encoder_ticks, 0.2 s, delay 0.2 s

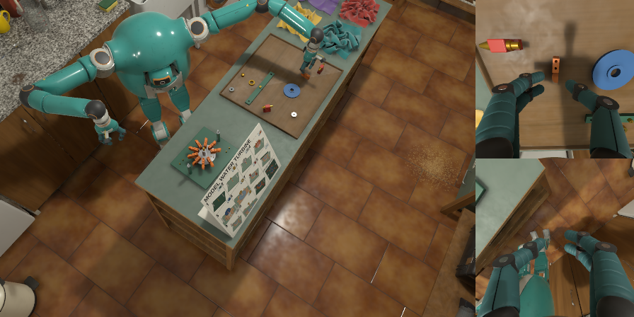R joints 89 95 -50 122 -71 97 -27, 387 -312 175, 1 0 -100, -18 -98 -1, 30, tips 0 -24 146, 12 23 147, -12 23 147. L joints 80 110 -89 64 -61 75 -96, 341 720 69, 0 0 -100, 42 -91 0, 32, tips 0 25 145, 12 -24 147, -12 -24 147. Torso joints 441. Base. Camera 1248 -170 1520, -37 20 -91, 44 90 2
3059,3126,1478,3433,1237,3155,1739,30,0,-24,146,12,23,147,-12,23,147,2958,3295,1035,2775,1349,2901,951,32,0,25,145,12,-24,147,-12,-24,147,441,0,0,2048

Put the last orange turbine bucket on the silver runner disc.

3059,3126,1478,3434,1237,3155,1739,30,0,-24,146,12,23,147,-12,23,147,2930,3277,1020,2774,1370,2858,947,20,0,20,145,12,-15,146,-12,-17,147,441,0,0,2048
